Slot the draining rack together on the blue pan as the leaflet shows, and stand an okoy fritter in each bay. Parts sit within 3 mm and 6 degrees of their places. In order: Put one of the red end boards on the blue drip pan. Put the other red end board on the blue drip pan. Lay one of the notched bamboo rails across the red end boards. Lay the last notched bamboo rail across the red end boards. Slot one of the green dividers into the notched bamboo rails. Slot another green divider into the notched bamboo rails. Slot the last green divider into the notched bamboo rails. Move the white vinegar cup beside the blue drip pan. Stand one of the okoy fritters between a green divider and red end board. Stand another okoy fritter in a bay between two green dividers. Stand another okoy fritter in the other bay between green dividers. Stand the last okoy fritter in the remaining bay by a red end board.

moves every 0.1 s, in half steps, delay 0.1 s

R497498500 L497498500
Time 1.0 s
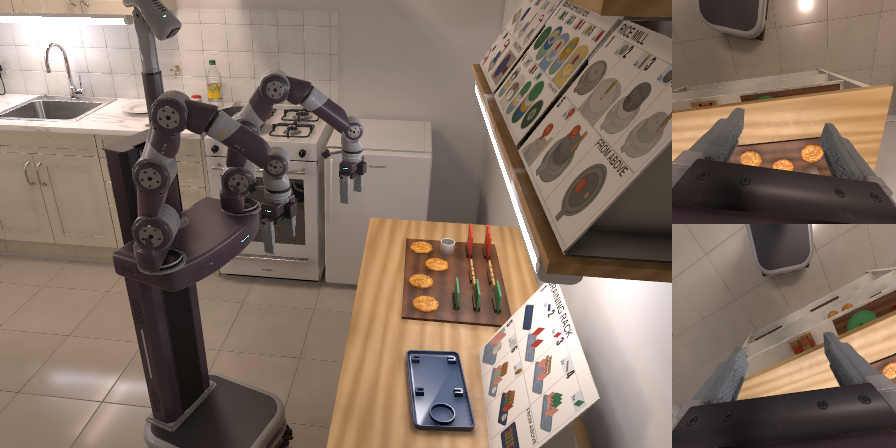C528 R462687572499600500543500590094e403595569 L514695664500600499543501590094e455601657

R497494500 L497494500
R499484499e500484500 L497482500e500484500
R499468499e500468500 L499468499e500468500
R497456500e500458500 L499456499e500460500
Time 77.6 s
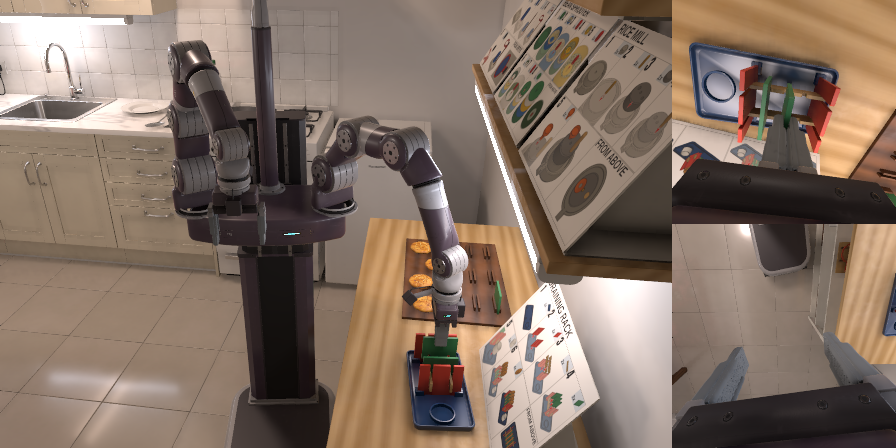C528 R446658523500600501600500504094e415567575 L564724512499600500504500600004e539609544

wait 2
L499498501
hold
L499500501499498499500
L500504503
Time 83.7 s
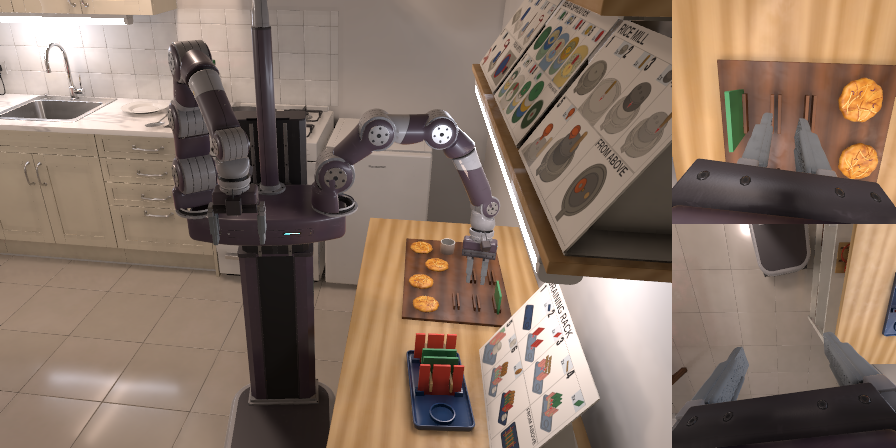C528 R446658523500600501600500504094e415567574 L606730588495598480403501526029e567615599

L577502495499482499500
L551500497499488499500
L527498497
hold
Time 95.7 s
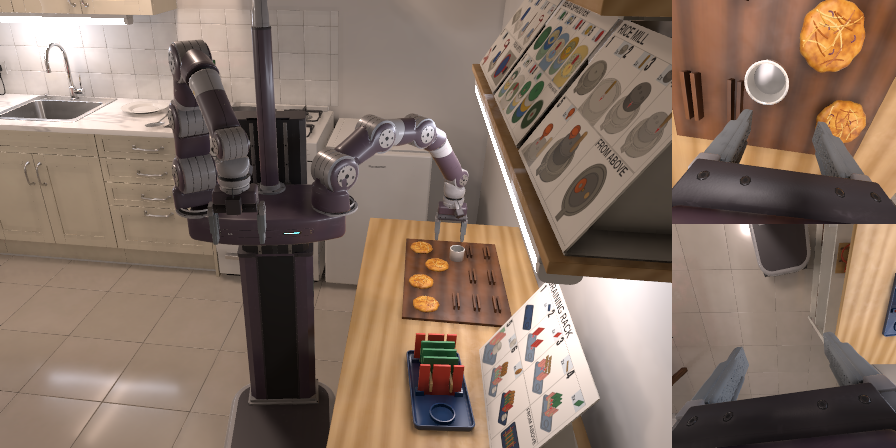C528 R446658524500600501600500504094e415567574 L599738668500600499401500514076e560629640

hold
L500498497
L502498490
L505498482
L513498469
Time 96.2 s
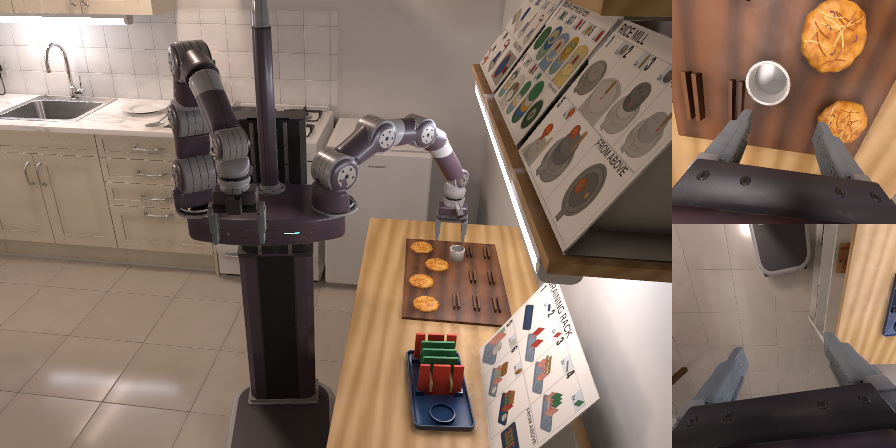C528 R446658524500600501600500504094e415567574 L600738668500600499401500514076e560629640

L518500457501500499500
L518506457
L516514461
L510522475
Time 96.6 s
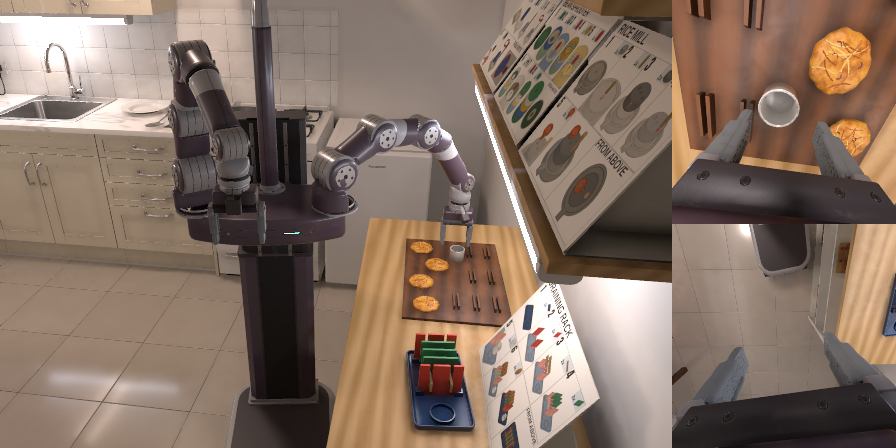C528 R446658523500600501600500504094e415567574 L603739660501600500401501514076e563629635

L503528489
L502524496
L500516497
L499508499
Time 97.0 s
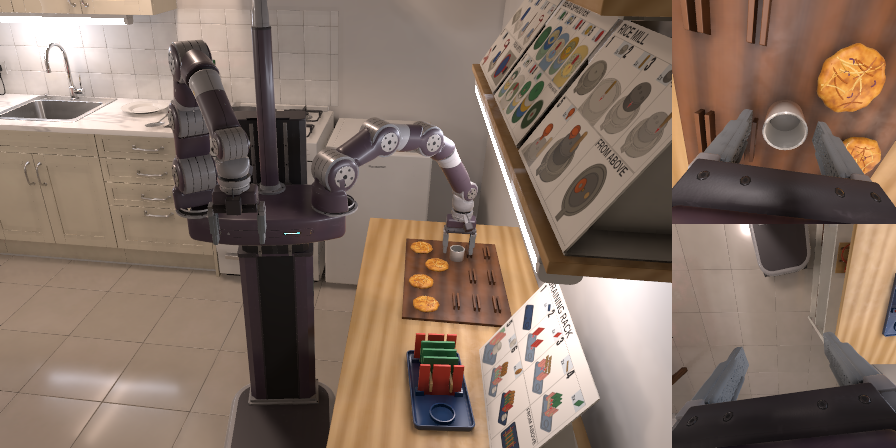C528 R446658523500600501600500504094e415567574 L605745656500600500401500514076e565634634

hold
hold
L497496500500500500470
hold
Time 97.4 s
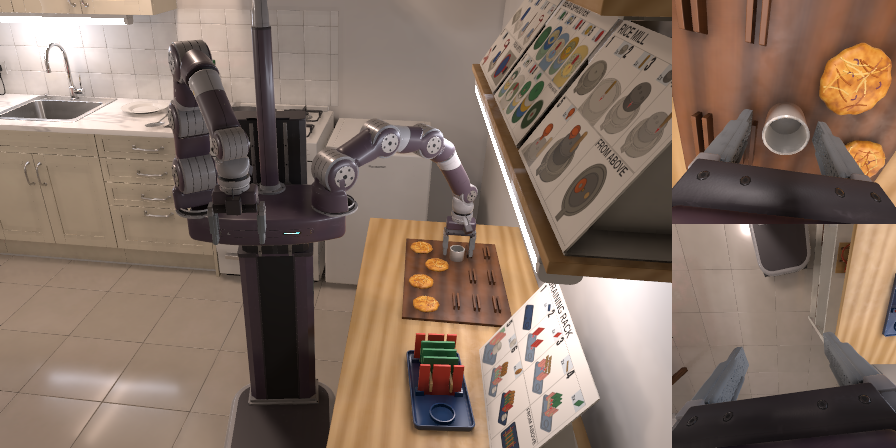C528 R446658523500600501600500504094e415567574 L605746656501600500401501514076e565635634

L499498499
hold
L499496499
L499490499500500500495
L499480499
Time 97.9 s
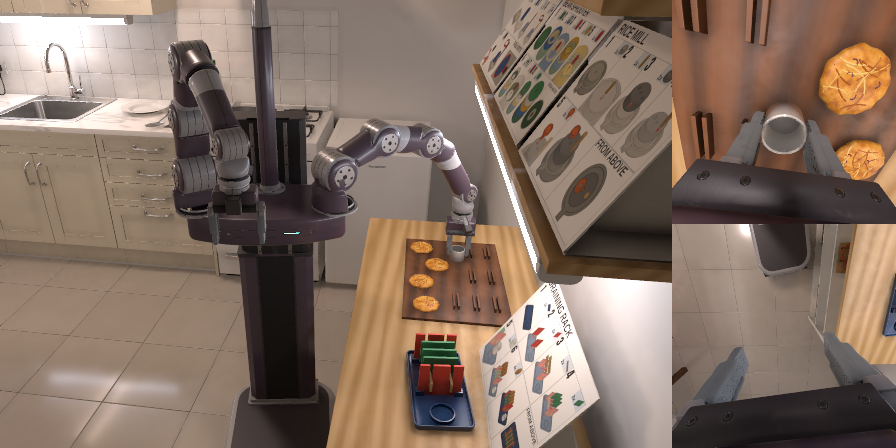C528 R446658523500600501600500504094e415567574 L605746656501600500401501514049e565635634

L497464497
L495450494
L493448480500498500500
L489456458
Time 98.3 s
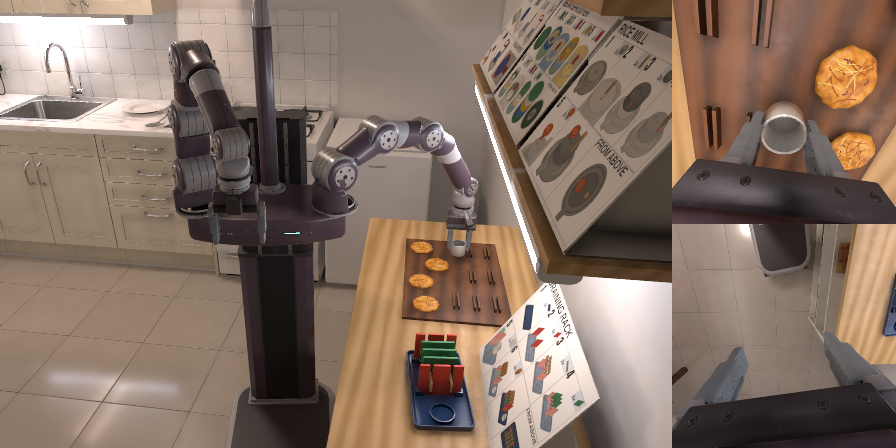C528 R446658523500600501600500504094e415567574 L605739656501600500401501514049e564628633

L484468431
L478480410
L475484398
L474486394497498500500
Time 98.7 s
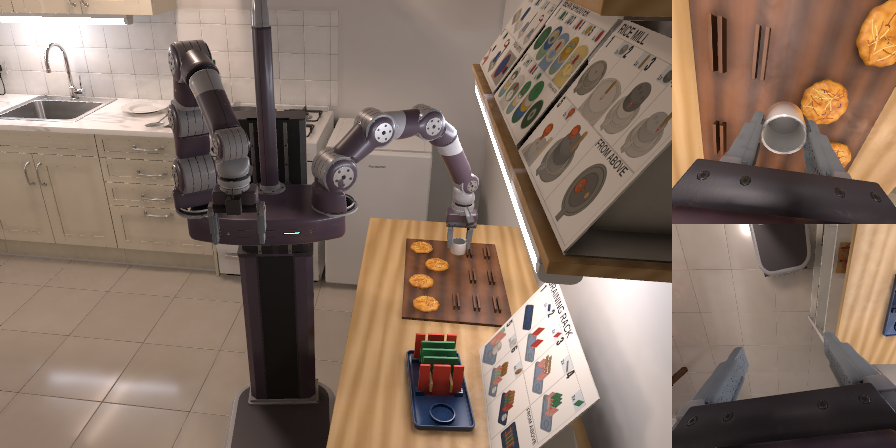C528 R446658523499600501600500504094e415567574 L602732642501600500401501513049e563617625

L473486392
L473486392499498501500
L473486392
L474488394
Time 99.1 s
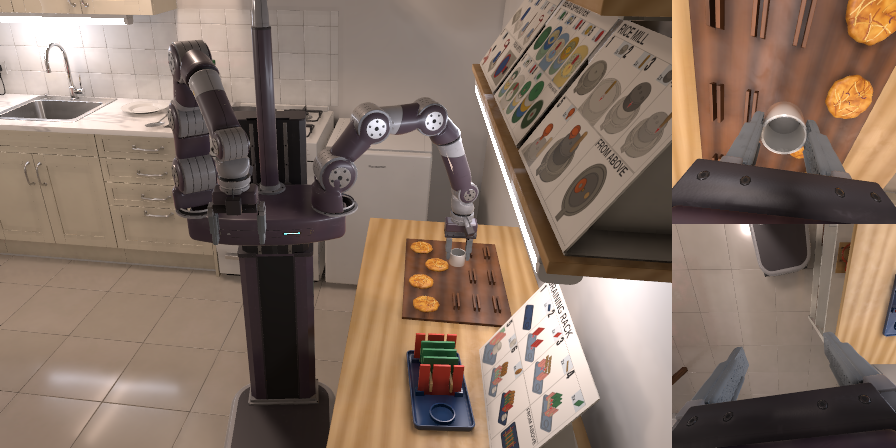C528 R446658523499600501600500504094e415567574 L596729619501600500401501511049e562610611

L476488393497498500500
L476486393
L474486394499498501500
L474486394
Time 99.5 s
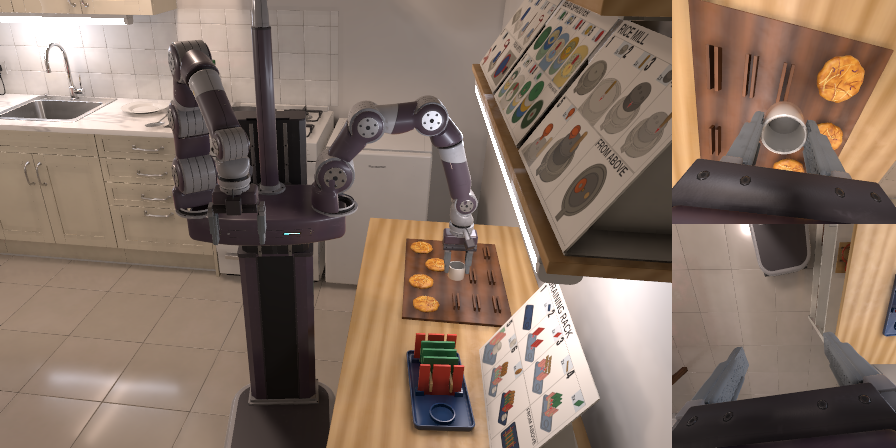C528 R446658523499600501600500504094e415567574 L591726596501600500401501510049e560605596

L474486394
L474486394497498500500
L474486394
L474486394
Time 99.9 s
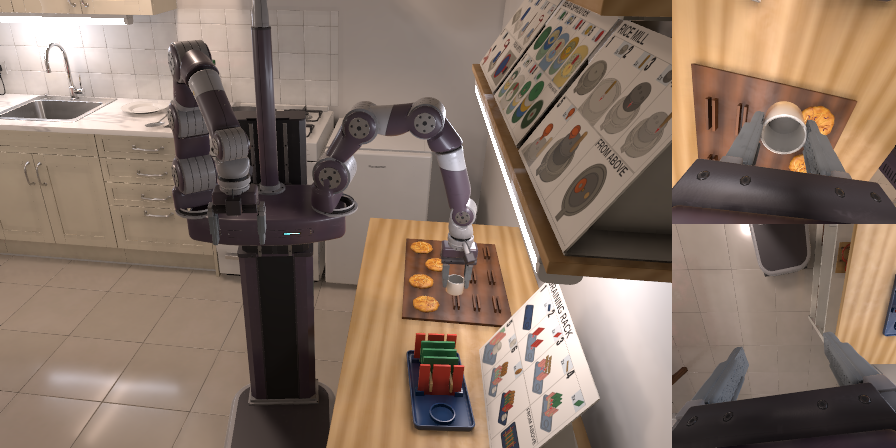C528 R446658523499600501600500504094e415567574 L585723573501600501400501509049e556602580

L474486394499498501500
L474486394
L476488393497498500500
L476488393
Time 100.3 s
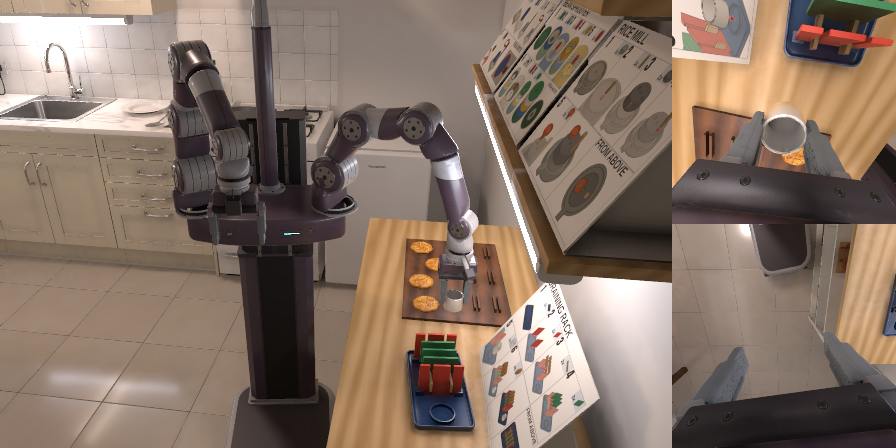C528 R446658523500600501600500504094e415567575 L579721549500600501400500508049e550601566

L474492394497498500500
L474494394
L476496393499498501500
L476496393
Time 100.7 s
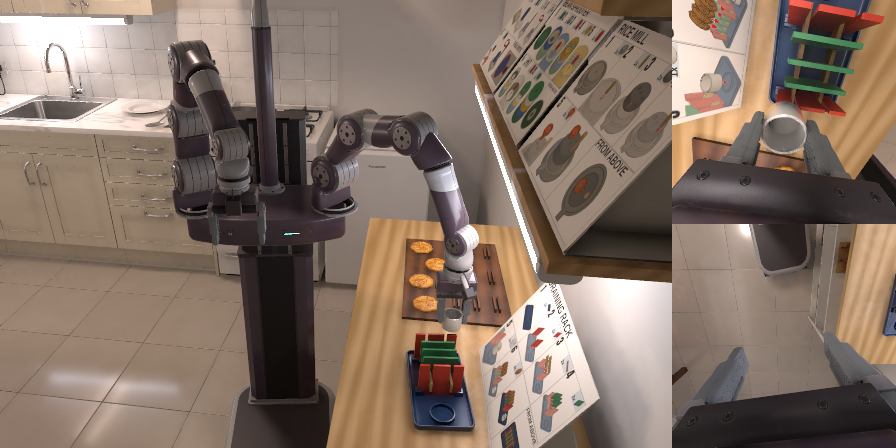C528 R446658523500600501600500504094e415567575 L574719526500600501400500507049e544604553

L476496393497498500500
L476498395
L477508400497498500500
L478520407
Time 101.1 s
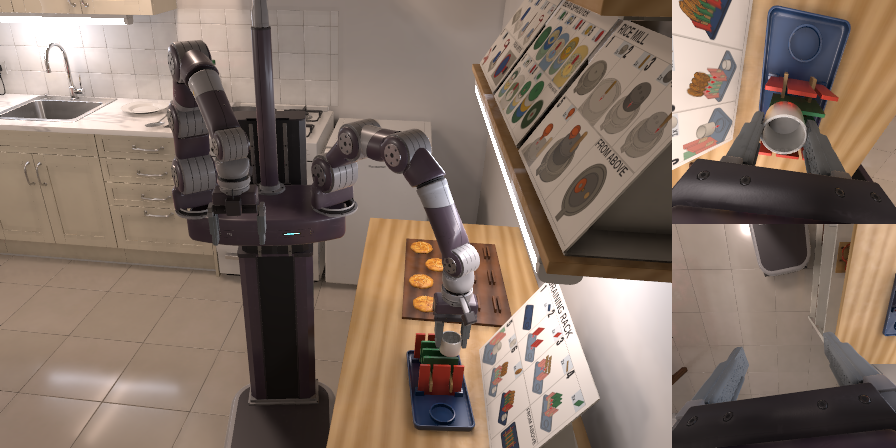C528 R446658523500600501600500504094e415567575 L568719503500600501400500505049e540611541

L483544421
L486566437
L490578456
L493578468497498497500
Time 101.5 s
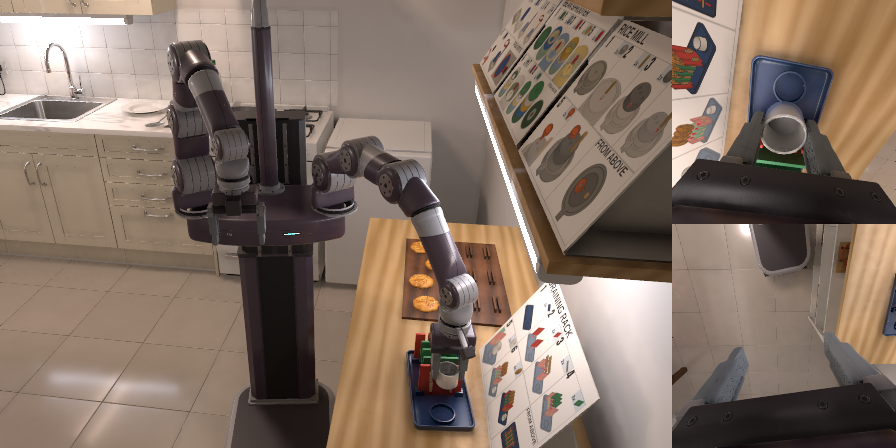C528 R446658523500600501600500504094e415567575 L564729485499600501400499505049e537626531

L495558480
L496536493
L499516499
hold
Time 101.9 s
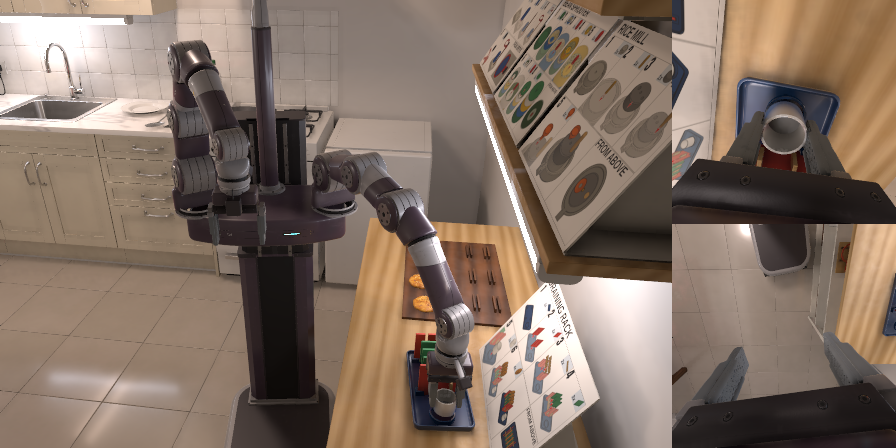C528 R446658523500600501600500504094e415566575 L563742480500600500400500504049e537640528

hold
hold
L497500503
L496502504501502501500
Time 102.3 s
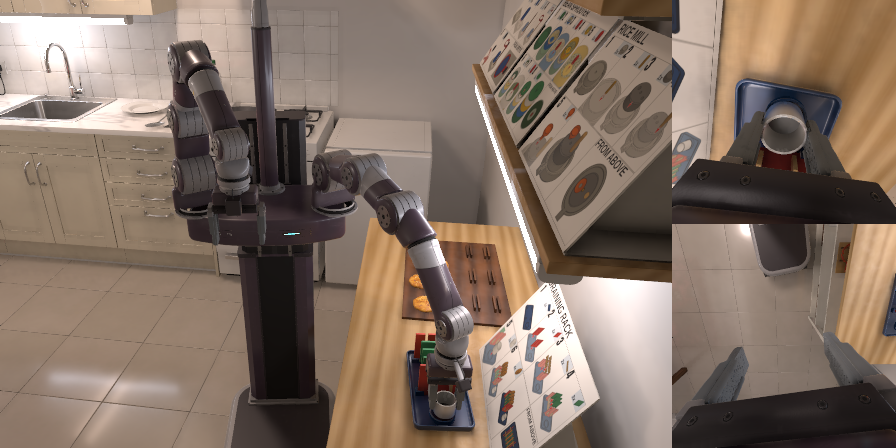C528 R446658523500600501600500504094e415567575 L563743480500600500400500504049e537641528

L496504504
L496504504
L496506504
L497508503
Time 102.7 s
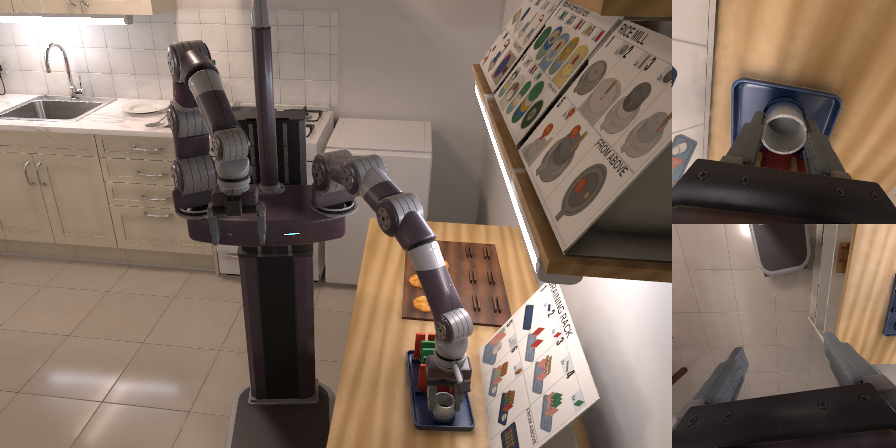C528 R446658523500600501600500504094e415567575 L563745481499600500400499505049e537642528

L499508501
L500506503
L499504501
L499504501
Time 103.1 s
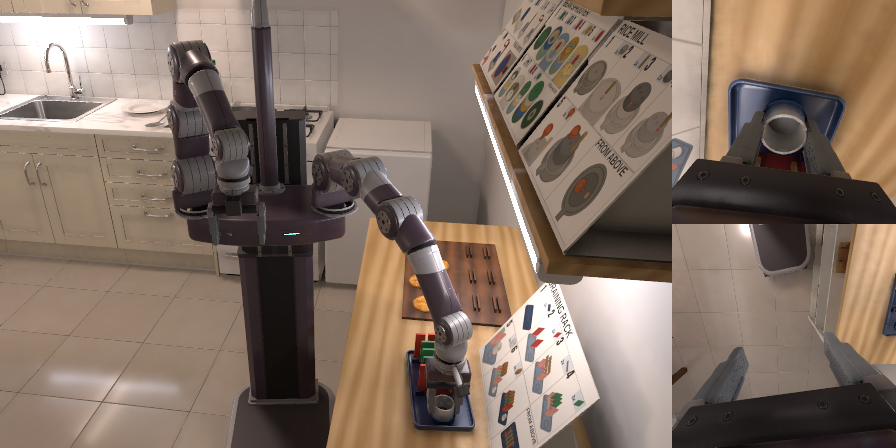C528 R446658523500600501600500504094e415567575 L563747481499600500400499505049e537644528

hold
L499498501
hold
hold
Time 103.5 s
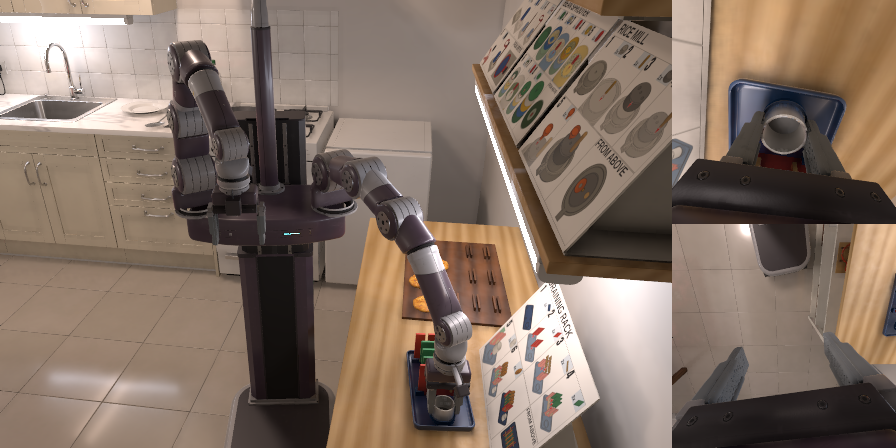C528 R446658523500600501600500504094e415567575 L563747481499600500400499505049e537645528

hold
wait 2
L497498503500500500513
hold
hold
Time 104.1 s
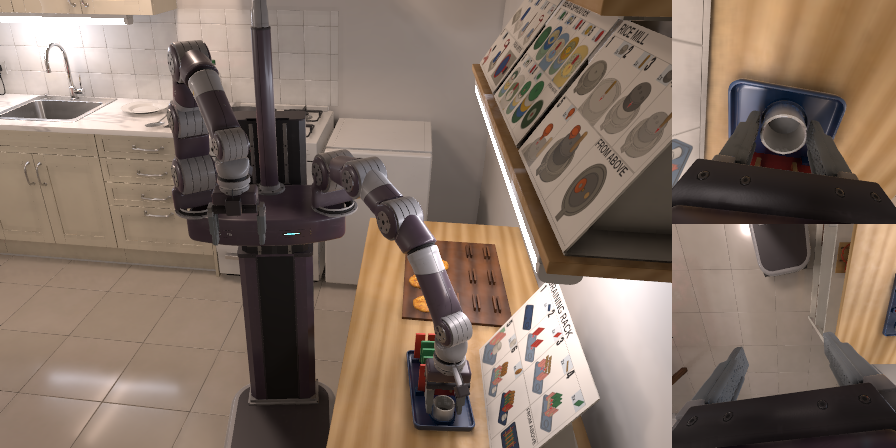C528 R446658523500600501600500504094e415567575 L563747481499600500400499505062e537645528

hold
hold
L499490501
L499482501
L497470503
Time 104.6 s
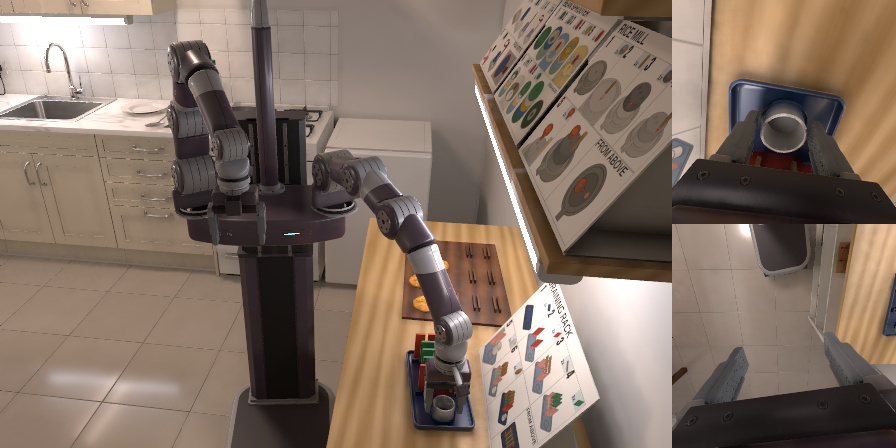C528 R446658523500600501600500504094e415567575 L563746481499600500400499505062e537644528

L497456503
L490448504500502500500
L480448505500506500500
L457454506500516500500
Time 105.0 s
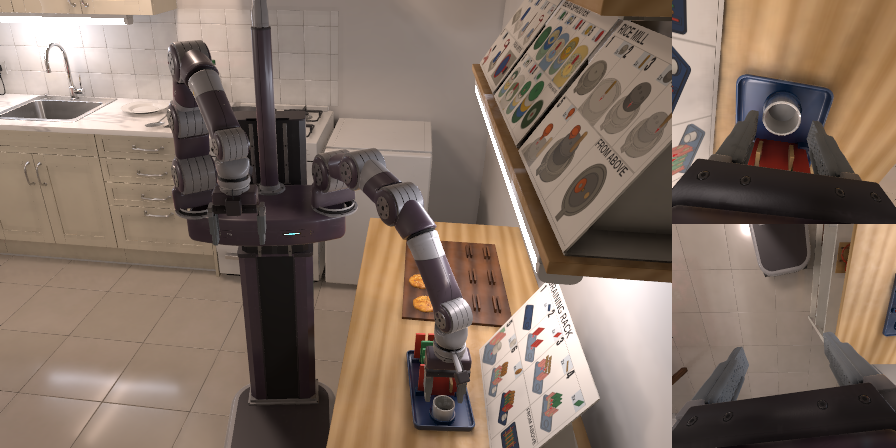C528 R446658523500600501600500504094e415567575 L561737481500600500400500506062e536636528

L433462507500524500500
L413468508501530501500
L402472508501536501500
L399472508501538501500
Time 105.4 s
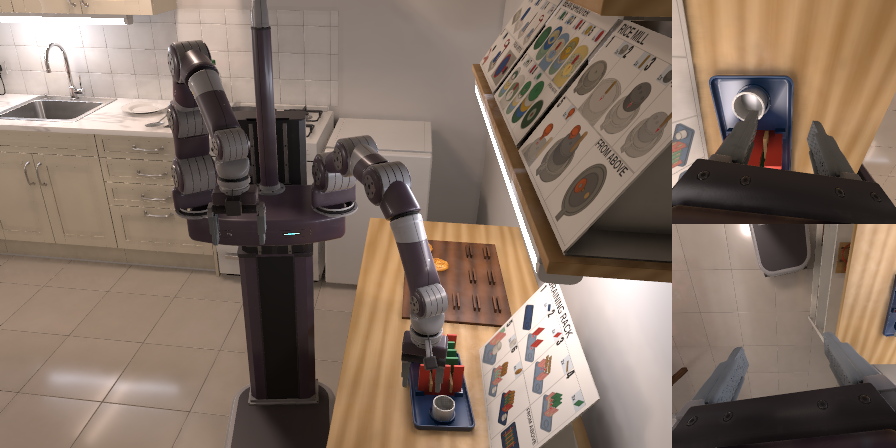C528 R446658523499600501600500504094e415567575 L546729482500600500403500525062e529623529

L398472509501536501500
L398474509500536500500
L398474509501538501500
L402474508501536501500
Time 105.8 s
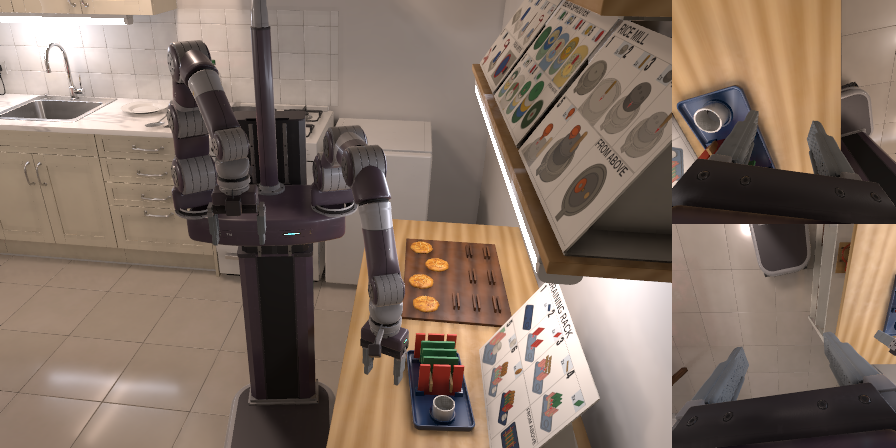C528 R446658523499600501600500504094e415567575 L525724484500600500414501551062e516614529

L408478508501534501500
L426482508501528501500
L449486506501518501500
L473492503500510503500
